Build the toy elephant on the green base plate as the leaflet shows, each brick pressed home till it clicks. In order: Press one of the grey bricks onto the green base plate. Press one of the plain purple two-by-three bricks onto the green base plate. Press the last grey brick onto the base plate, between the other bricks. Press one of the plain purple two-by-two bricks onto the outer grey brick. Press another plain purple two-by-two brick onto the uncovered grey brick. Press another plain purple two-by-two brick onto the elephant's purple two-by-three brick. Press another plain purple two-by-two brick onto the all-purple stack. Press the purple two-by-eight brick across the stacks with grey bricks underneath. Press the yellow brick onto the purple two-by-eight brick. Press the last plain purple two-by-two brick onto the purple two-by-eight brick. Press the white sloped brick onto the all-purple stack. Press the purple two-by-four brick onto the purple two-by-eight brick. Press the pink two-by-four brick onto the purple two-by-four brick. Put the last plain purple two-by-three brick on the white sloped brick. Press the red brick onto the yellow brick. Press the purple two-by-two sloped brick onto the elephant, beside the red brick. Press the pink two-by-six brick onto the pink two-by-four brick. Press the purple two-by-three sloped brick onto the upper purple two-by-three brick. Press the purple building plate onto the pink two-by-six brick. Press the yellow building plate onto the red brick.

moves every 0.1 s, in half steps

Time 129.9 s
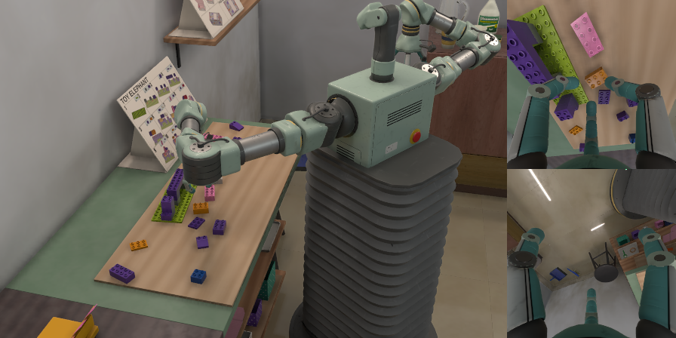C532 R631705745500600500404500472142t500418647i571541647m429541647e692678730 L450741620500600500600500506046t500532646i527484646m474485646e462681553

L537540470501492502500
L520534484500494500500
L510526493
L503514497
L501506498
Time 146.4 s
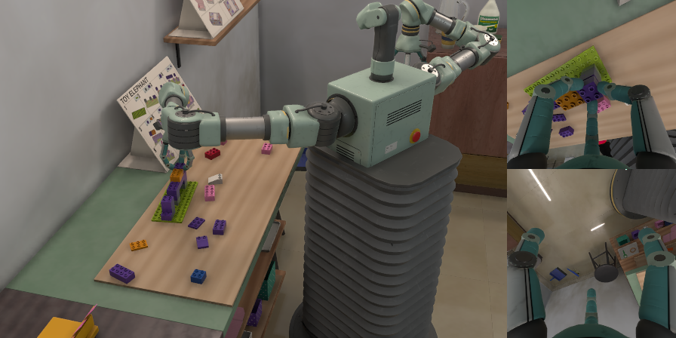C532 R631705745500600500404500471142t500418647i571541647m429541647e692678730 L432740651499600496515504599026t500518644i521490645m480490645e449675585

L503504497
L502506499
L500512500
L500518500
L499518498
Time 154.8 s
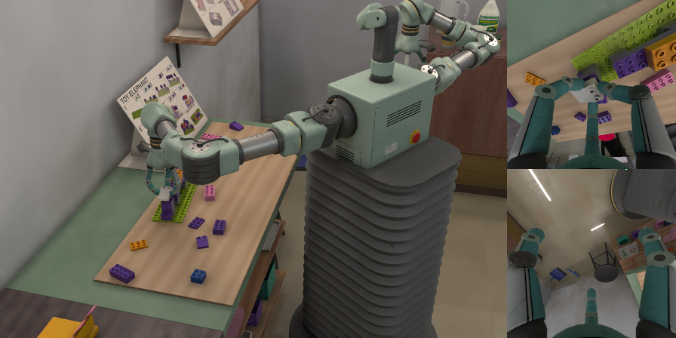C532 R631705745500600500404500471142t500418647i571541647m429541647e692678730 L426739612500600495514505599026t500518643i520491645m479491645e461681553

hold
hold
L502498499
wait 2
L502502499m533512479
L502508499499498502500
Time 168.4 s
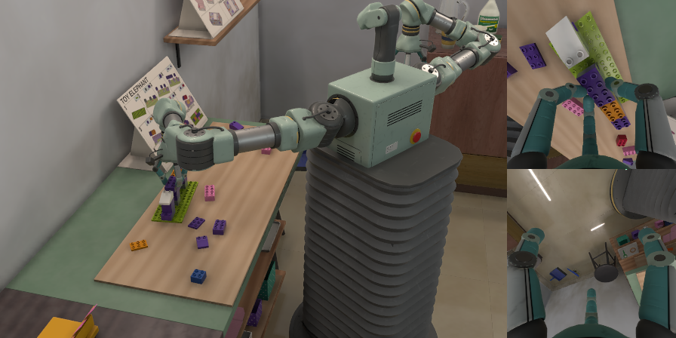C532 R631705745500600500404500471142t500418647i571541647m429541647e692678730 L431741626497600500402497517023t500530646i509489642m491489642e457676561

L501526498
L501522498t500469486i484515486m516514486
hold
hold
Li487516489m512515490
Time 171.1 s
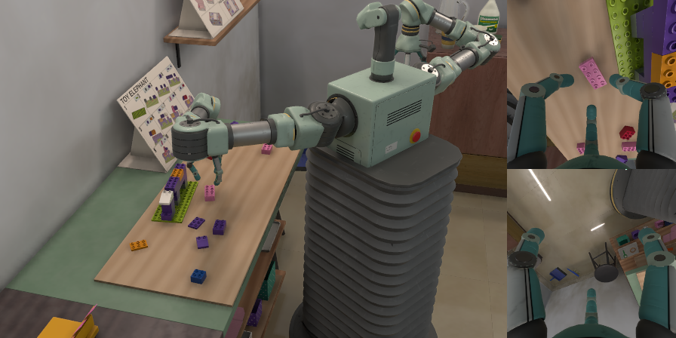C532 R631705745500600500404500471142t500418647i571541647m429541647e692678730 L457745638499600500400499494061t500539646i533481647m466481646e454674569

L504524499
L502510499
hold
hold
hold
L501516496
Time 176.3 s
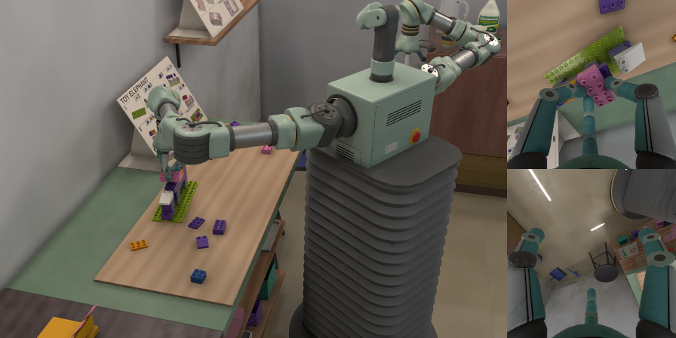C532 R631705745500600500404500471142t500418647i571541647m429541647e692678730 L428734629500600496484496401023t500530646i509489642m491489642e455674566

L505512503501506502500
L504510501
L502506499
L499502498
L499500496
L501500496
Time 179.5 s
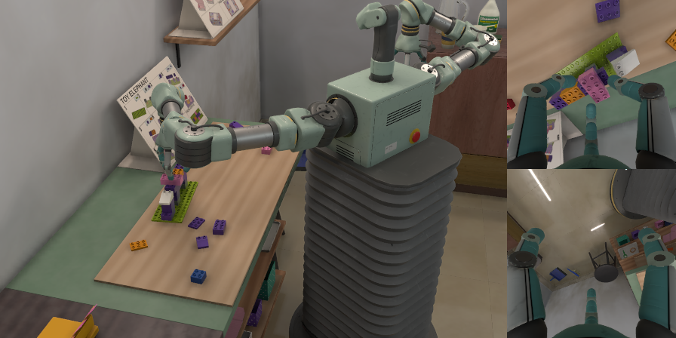C532 R631705745500600500404500471142t500418647i571541647m429541647e692678730 L432729625499600496482496402055t500536646i530482646m469482646e457675561

L589494400504496499500i499501500m500501500
L597518392t500493498i491506497m509506497
L597532392501496498500t500499500i500501500m501501500e581584401
L594546395501498498500t500492498i490506497m511506497
L588554405501498498500t500501501i503498501m498499501
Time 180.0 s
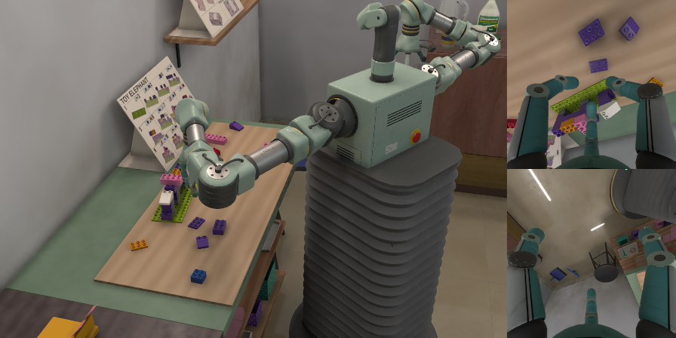C532 R631705745500600500404500471142t500418647i571541647m429541647e692678730 L453733602499600499485499401046t500532645i526485645m473485646e474691538

L577558416501498498500t500497500i496502500m504502499
L561556434t500503502i505497502m495497502
L541550456t500502501e562538465
L522542477500498500500
L510530491
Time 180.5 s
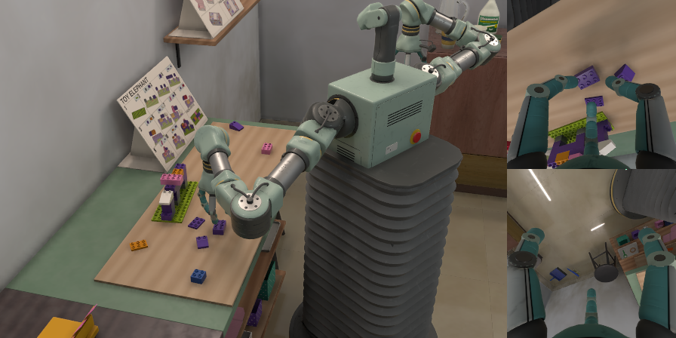C532 R631705745500600500404500471142t500418647i571541647m429541647e692678730 L465745589500600500486500401049t500533647i528484646m472484647e491702526

L503518497
L501508498
hold
hold
hold
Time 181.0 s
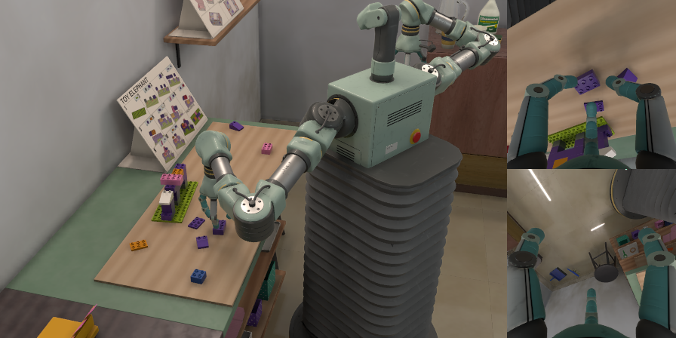C532 R631705745500600500404500471142t500418647i571541647m429541647e692678730 L466748589500600500487500401050t500533647i528484646m472484647e493703526

L499516498500502500500
L499532496500504500500
L499542496
L499538498e507502496
L500526500e503494495
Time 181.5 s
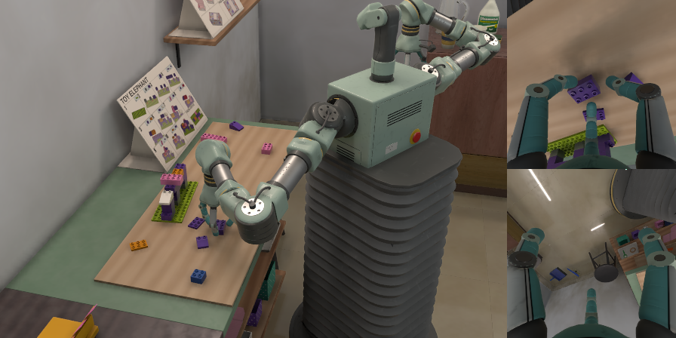C532 R631705745500600500404500471142t500418647i571541647m429541647e692678730 L465755588500600500485500401050t500533647i529484646m472484647e494705525

L502514499
hold
hold
hold
Lt500492500i493504500m507504500
Lt500488500i490506500m511506500
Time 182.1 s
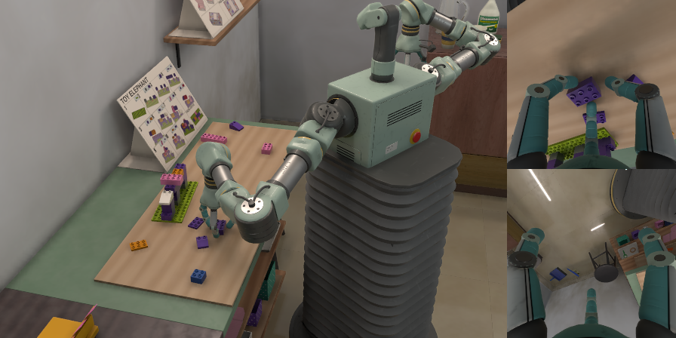C532 R631705745500600500404500471142t500418647i571541647m429541647e692678730 L465757589500600500485500401048t500532647i528484647m472484647e494704525

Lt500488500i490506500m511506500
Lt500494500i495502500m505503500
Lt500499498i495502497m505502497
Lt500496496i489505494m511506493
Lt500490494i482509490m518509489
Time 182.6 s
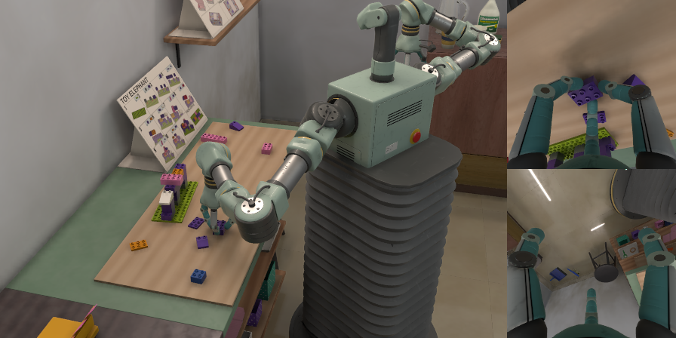C532 R631705745500600500404500471142t500418647i571541647m429541647e692678730 L465757589500600500485500401028t500520644i522490646m479490646e494704525

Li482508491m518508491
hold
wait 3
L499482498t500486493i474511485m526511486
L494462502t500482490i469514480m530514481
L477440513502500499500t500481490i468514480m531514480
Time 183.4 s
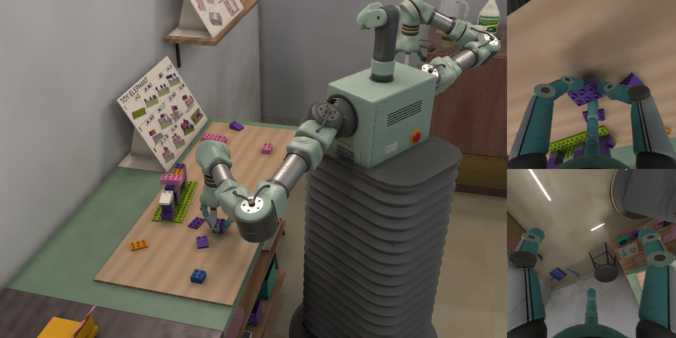C532 R631705745500600500404500471142t500418647i571541647m429541647e692678730 L465754589500600500485500401026t500518643i521491645m480491645e493703525

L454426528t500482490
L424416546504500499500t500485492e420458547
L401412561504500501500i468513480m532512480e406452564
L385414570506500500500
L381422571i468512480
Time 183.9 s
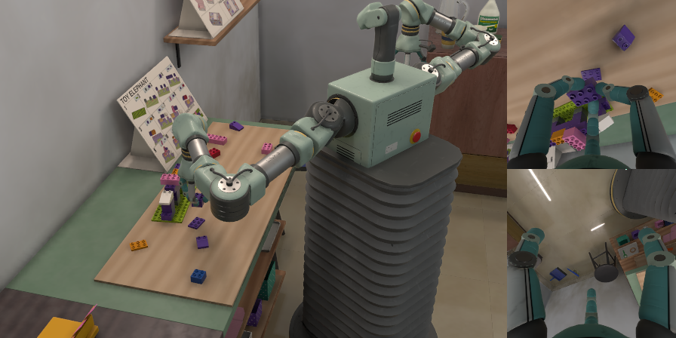C532 R631705745500600500404500471142t500418647i571541647m429541647e692677730 L450738598500600502485502401023t500515642i521492645m480492645e476693536

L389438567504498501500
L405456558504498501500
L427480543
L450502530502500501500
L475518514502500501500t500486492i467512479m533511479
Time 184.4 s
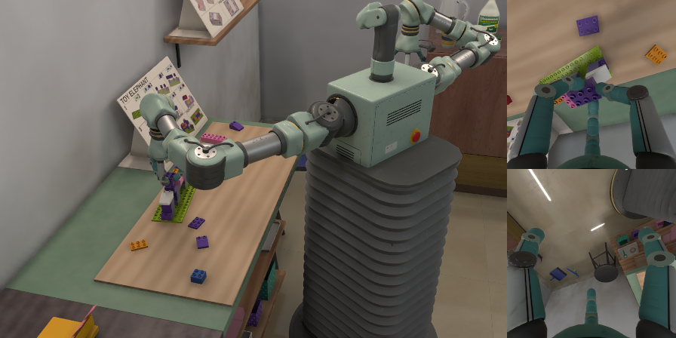C532 R631705745500600500404500471142t500418647i571541647m429541647e692678730 L427729612501600505486505401023t500515642i521492645m480492645e464681550

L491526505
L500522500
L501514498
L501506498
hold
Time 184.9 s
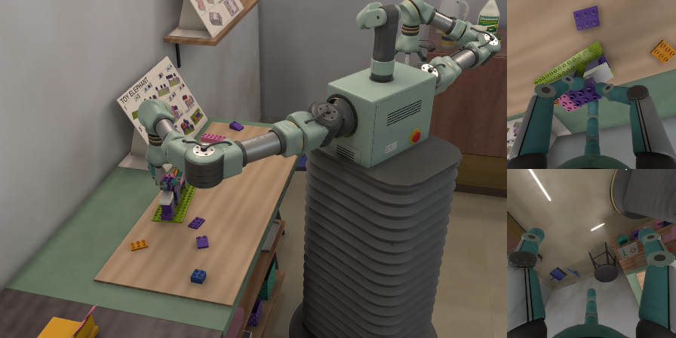C532 R631705745500600500404500471142t500418647i571541647m429541647e692678730 L426733612501600506486506401023t500515642i521492645m480492645e463681550

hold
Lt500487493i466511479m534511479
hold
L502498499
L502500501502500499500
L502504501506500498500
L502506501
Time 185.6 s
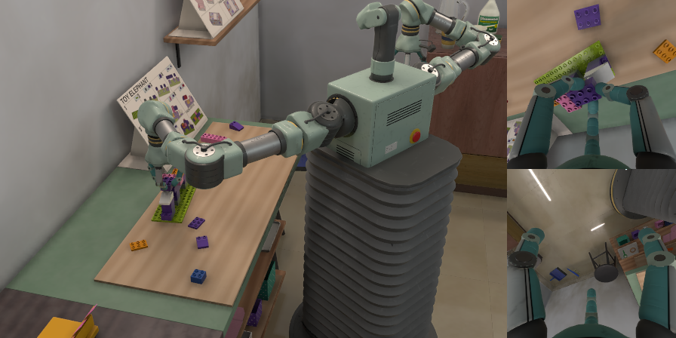C532 R631705745500600500404500471142t500418647i571541647m429541647e692678730 L426734613502600508486508401023t500515642i521492645m480492645e463681550

L502506501506500498500t500488494i465511478m534510478
L502506499
L502506499
L500506500m535510478
L501502502
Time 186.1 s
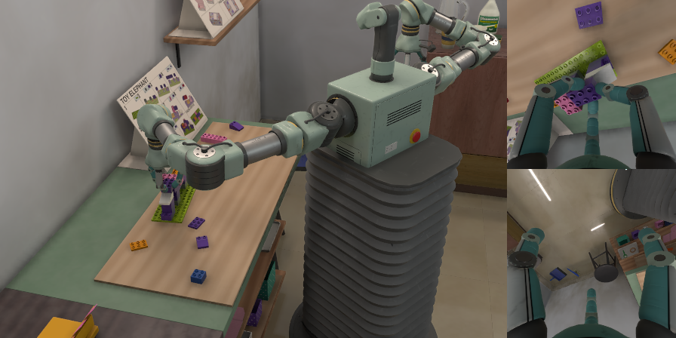C532 R631705745500600500404500471142t500418647i571541647m429541647e692678730 L426736613502600510486510401023t500515643i521492645m480491645e464682549

L502500501i465510478
L506502500t500489494
L504504499
L503506497i465510477
L501512496
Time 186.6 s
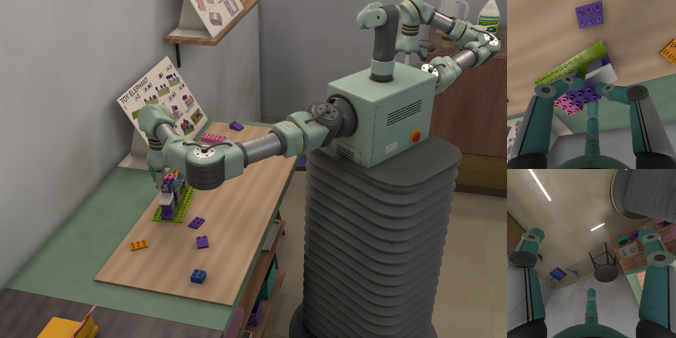C532 R631705745500600500404500471142t500418647i571541647m429541647e692678730 L426736613502600510486510402023t500515642i521491645m480491645e464682549

L501518498
L501518498500500500500i466509479m534509479
L501516498t500490495
hold
Lt500485491i470514481m530514480
Lm530514481
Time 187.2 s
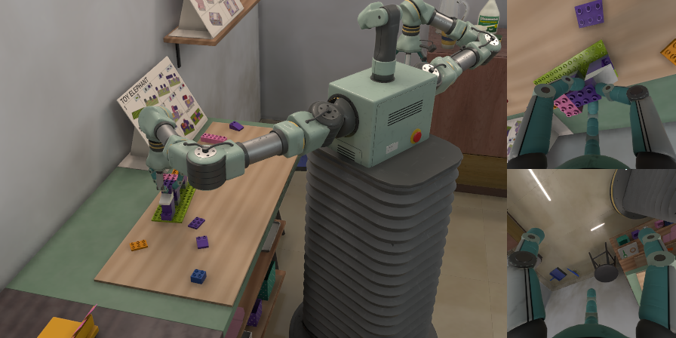C532 R631705745500600500404500471142t500418647i571541647m429541647e692678730 L426737614501599510486510402023t500515642i521492644m480492644e464682549

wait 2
L501506496t500488494i476510487m524510487
L501498496t500496498i491504497m509504497
L501496496t500501500i501500500m499500500
Lt500502500i501499500m499499500
Lt500503500i502499500m498499500
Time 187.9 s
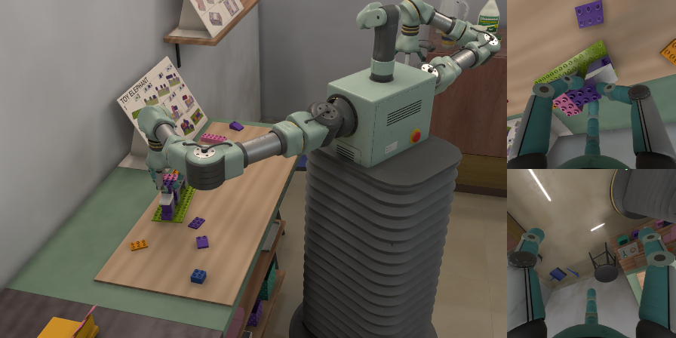C532 R631705745500600500404500471142t500418647i571541647m429541647e692678730 L426737614502600510486510402027t500517642i523491645m478491645e464682549

Li501499500m498499500
Lt500502500
L502496499t500504501i502498500m497498500
L502482499t500509503i503496501m496496501
L504464505500502500500t500510503i504495501m496495501
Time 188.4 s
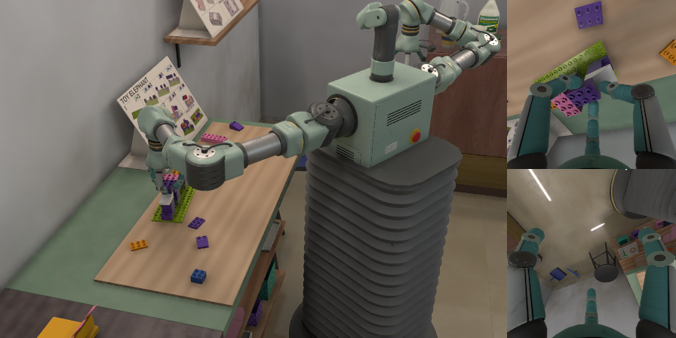C532 R631705745500600500404500471142t500418647i571541647m429541647e692678730 L426736613502600510486510401036t500522643i525489645m475489645e464682549

L511448528498506501500t500509502i503495501m497495501
L520444561498512501500t500506502
L532456601496520501500i501498501m499498501
L539476630496526501500t500502501e452442598
L544496648496530501500e451442615
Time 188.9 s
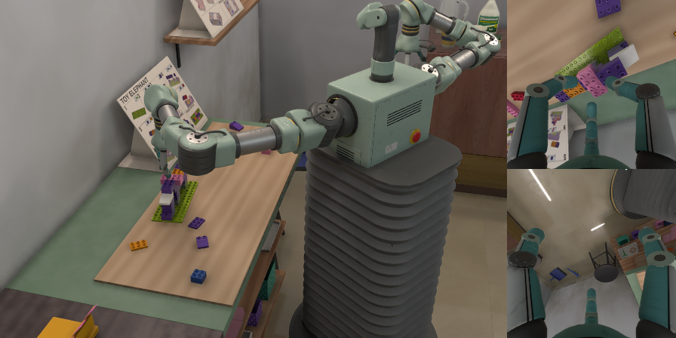C532 R631705745500600500404500471142t500418647i571541647m429541647e692678730 L431727629502600507475508403049t500532647i528484646m472484646e458675560

L545506649496530501500
L549516648496530501500
L548524646497530503500
L548530646497532503500
L546534647499530502500
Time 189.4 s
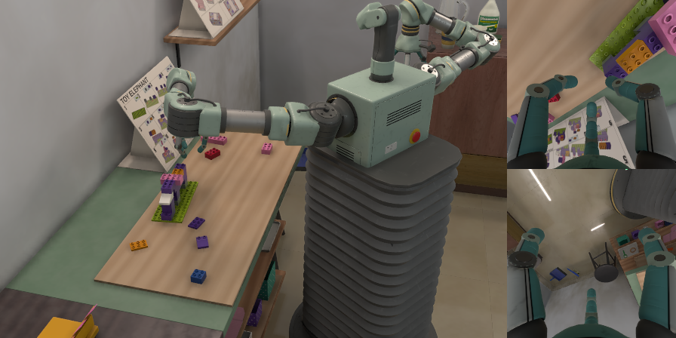C532 R631705745500600500404500471142t500418647i571541647m429541647e692678730 L441731662502600503453503412049t500532647i528484647m472484647e449667591

L546540645499530502500
L542544640499528502500
L539546624499526502500
L534544605499522502500
L524540574499516502500
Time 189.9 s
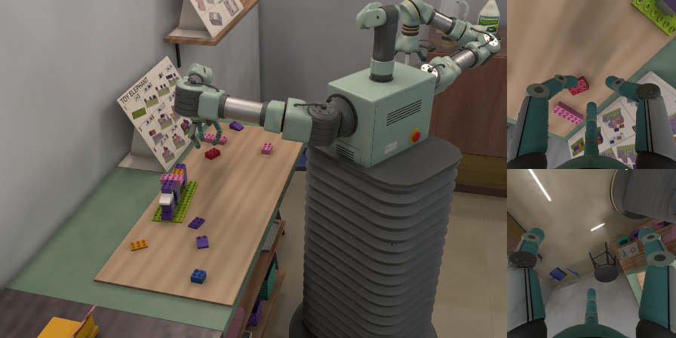C532 R631705745500600500404500471142t500418647i571541647m429541647e692678730 L450741693501600500435500424049t500532647i528484647m472484647e451670623

L516536547501510502500
L507528523
L502520506
hold
hold
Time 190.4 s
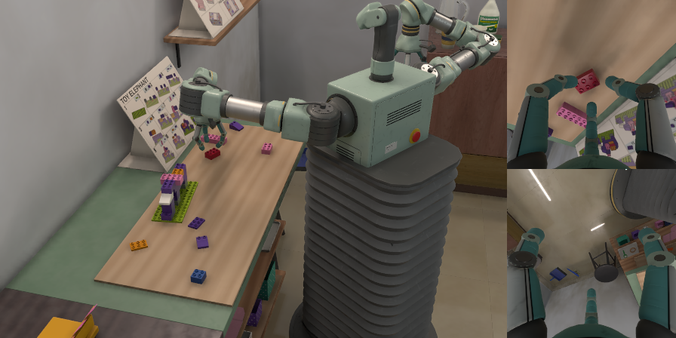C532 R631705745500600500404500471142t500418647i571541647m429541647e692678730 L452748699500600500432500427049t500532647i528484647m472484647e452674630

hold
L501498498
L501500498500502500500
L501508498
L499526498
L499538498
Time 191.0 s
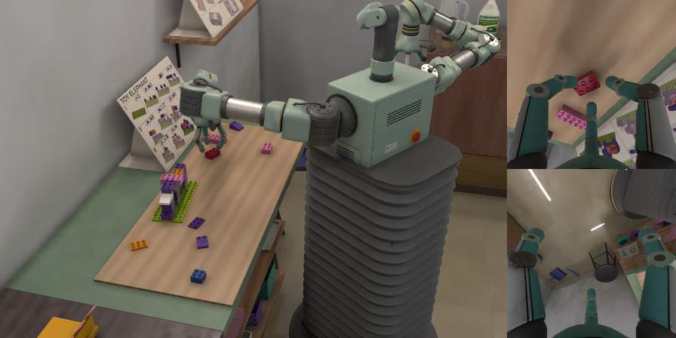C532 R631705745500600500404500471142t500418647i571541647m429541647e692678730 L452750699500600500431500427049t500532647i528484647m472484647e452675630

L499542498
L499532498
L499520496
hold
hold
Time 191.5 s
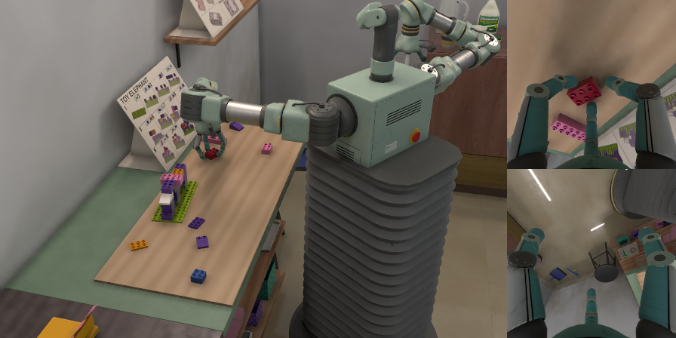C532 R631705745500600500404500471142t500418647i571541647m429541647e692678730 L452757699500600500431500427049t500532647i528484647m472484647e452679631

hold
Lt500492500i493504500m508504500
Lt500488500i489506500m511506500
Lt500488500i489506500m511506500
L501498498t500499499i498501499m502501499
Lt500498498i493503496m507504496
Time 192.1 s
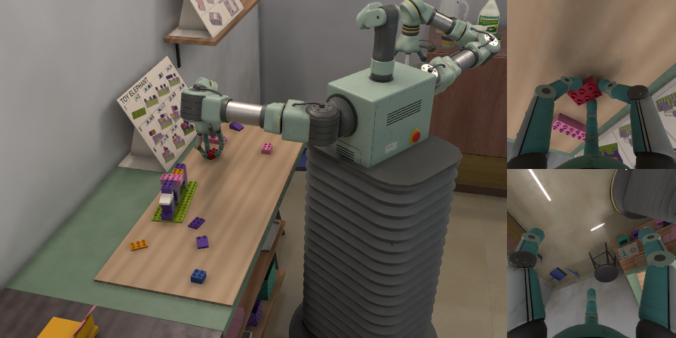C532 R631705745500600500404500471142t500418647i571541647m429541647e692678730 L452756699500600500431500427031t500521646i522488648m478488648e452679631

Lt500494496i486507492m514507492
Lt500488494i481509490m519510490
hold
Li482507492
Lt500493497m518507492
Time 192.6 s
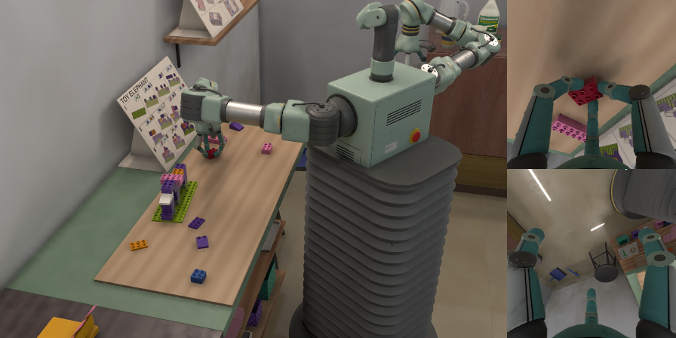C532 R631705745500600500404500471142t500418647i571541647m429541647e692678730 L452757699500600500431500427027t500519644i521491645m479491645e452679631

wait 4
L499498496
hold
hold
L499482496500502500500t500486493i474511485m527511485
L498466492500506500500t500481490i469514480m531514480
L494450479500524500500i468514480m532514479e497464482
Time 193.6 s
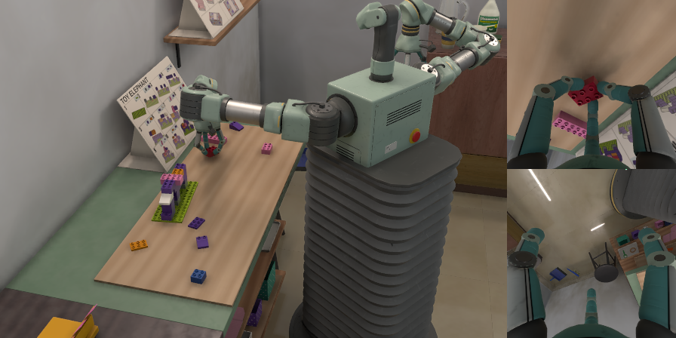C532 R631705745500600500404500471142t500418647i571541647m429541647e692678730 L451753699500600500430500429026t500518643i521491645m480491645e452678630

L487448462502546499500e492462467
L479446444501568498500e489460451
L475450432501582498500e489462436
L474454426499590498500
L474458426499592498500
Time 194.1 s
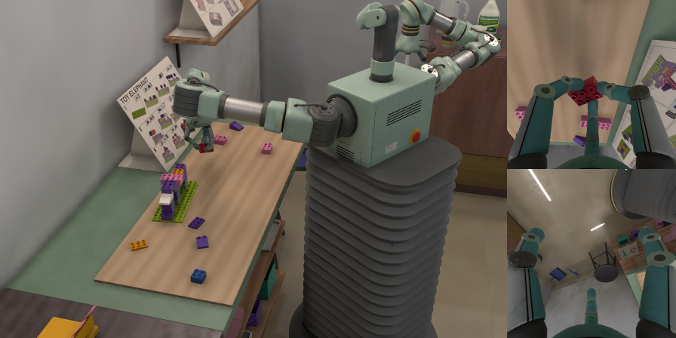C532 R631705745500600500404500471142t500418647i571541647m429541647e692678730 L447743688501600500404501470026t500518643i521491645m480491645e450669618

L474460428499594498500
L474462428499594498500
L474464426499594498500
L474466426499594498500
L474470426499594498500
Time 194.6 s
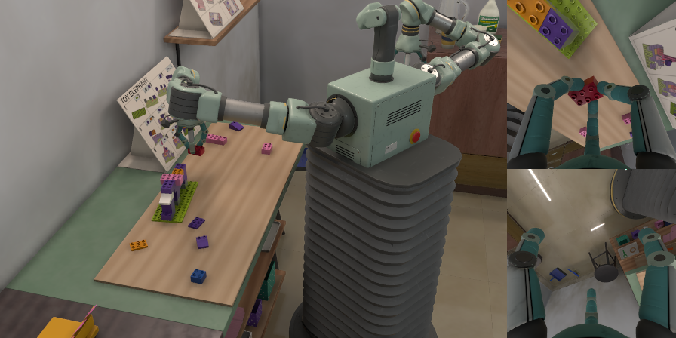C532 R631705745500600500404500471142t500418647i571541647m429541647e692678730 L441735670503600499412503548026t500518643i521491645m480491645e449663603

L474472428498596499500
L474474428498596499500
L474476428498594499500i468513480m533513479
L476480426498594499500
L476484428498592499500e507504446
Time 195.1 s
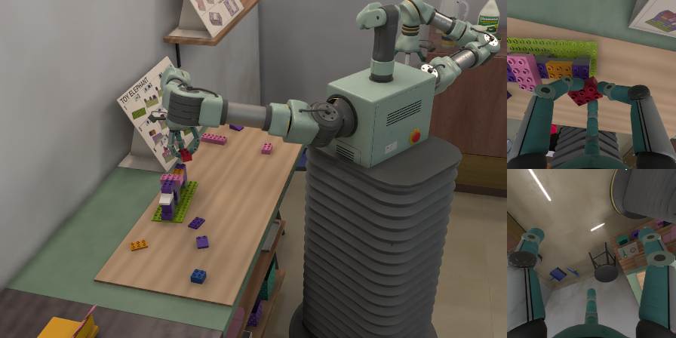C532 R631705745500600500404500471142t500418647i571541647m429541647e692678730 L435730654502600496466504594026t500517643i521491645m480491645e451661590

L478490434498586501500e505512453
L479498444498574501500e502522460
L485510458498556501500
L491518469498538501500
L495520485498520501500
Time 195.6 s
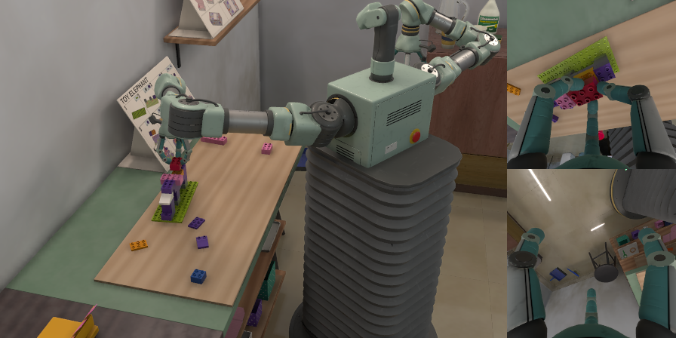C532 R631705745500600500404500471142t500418647i571541647m429541647e692678730 L431731644500600495511506599026t500517643i521491645m480491645e452664580

L498516492t500483491i467512479
L501510498500502500500
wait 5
Lt500484491m534513478
L502498499
hold
hold
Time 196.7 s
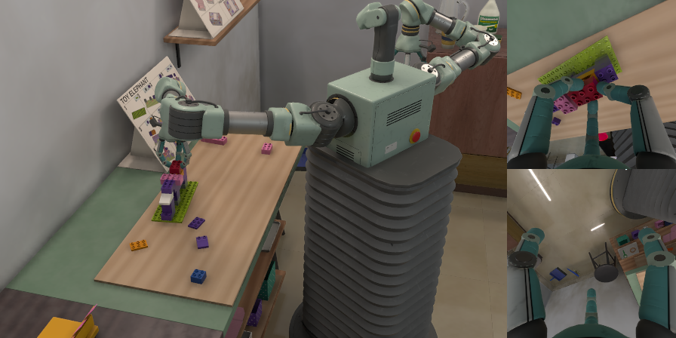C532 R631705745500600500404500471142t500418647i571541647m429541647e692678730 L431734644499600494514506599026t500517643i520490645m480491645e452665580

L502500499498504499500
L502504499496506499500
L502508501
L502510501
L502508499
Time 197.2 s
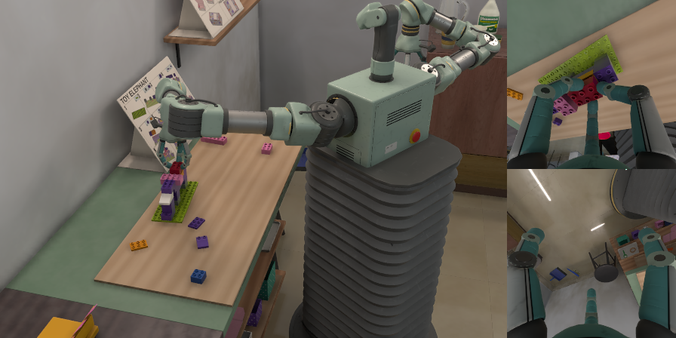C532 R631705745500600500404500471142t500418647i571541647m429541647e692678730 L431735644500600492517508598026t500517643i520490645m480491645e451665582

L503502495
L501500496
L496502495t500485492m534512477
L498504499
L498508501
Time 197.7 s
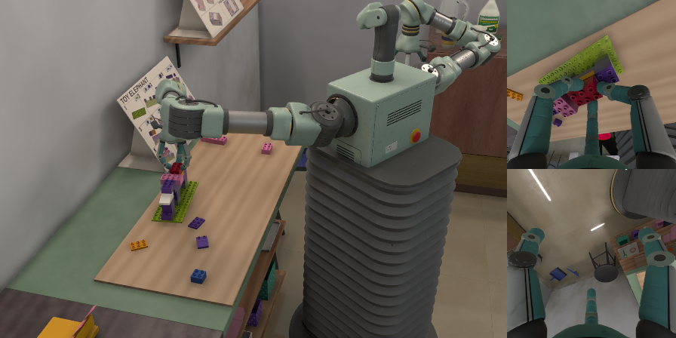C532 R631705745500600500404500471142t500418647i571541647m429541647e692678730 L431736644499600492517508598025t500517643i520490645m480490645e451666582

L502516499
L501524498
L501524498i466513479m533512479
L501524498t500483491i470516481m530516481
hold
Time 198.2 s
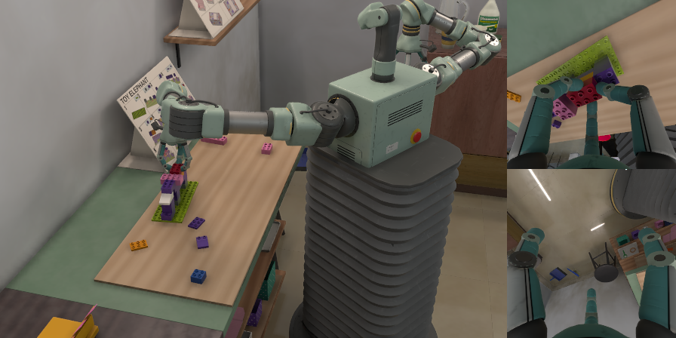C532 R631705745500600500404500471142t500418647i571541647m429541647e692678730 L431737644499600493517508598025t500516642i521489645m480490644e451666582

hold
L501510496t500488494i476513487m524513487
L501498496t500496498i491505497m509505497
L501496496t500501500i500500501m500499500
Lt500502500i501499500m499499500
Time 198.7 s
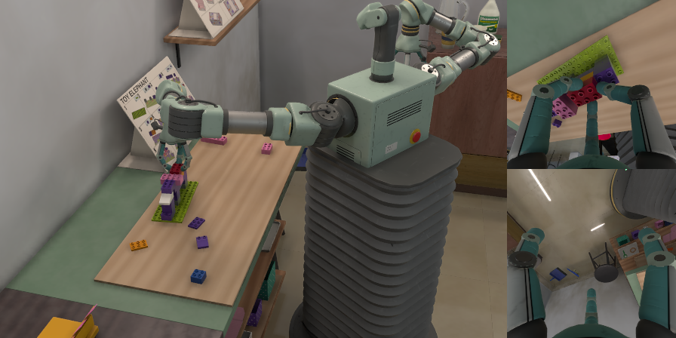C532 R631705745500600500404500471142t500418647i571541647m429541647e692678730 L431737644499600492517508598028t500517643i522489645m478489645e451666582

Lt500503500i502499500m498499500
hold
Li502499500m499499500
hold
Lm501500500
L499490498t500507501i503498500m497498500
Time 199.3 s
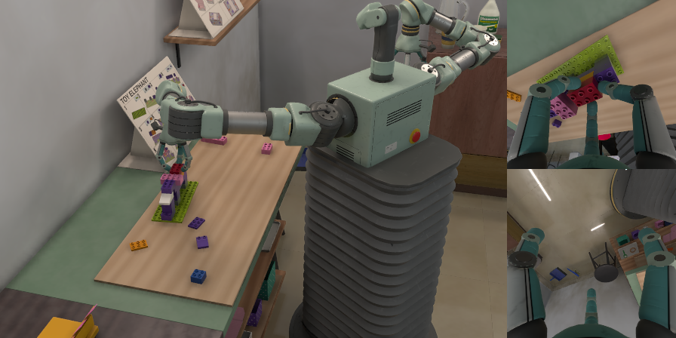C532 R631705745500600500404500471142t500418647i571541647m429541647e692678730 L431737644499600492517508598033t500520643i525487645m477488645e451666582

L501474498t500510503i503497501m496497501
L503458491500488500500t500510503i503497501m496496501
L508450479502470499500t500507502m497497501
L514454462502448499500t500504501
L517464447502428499500i501499500
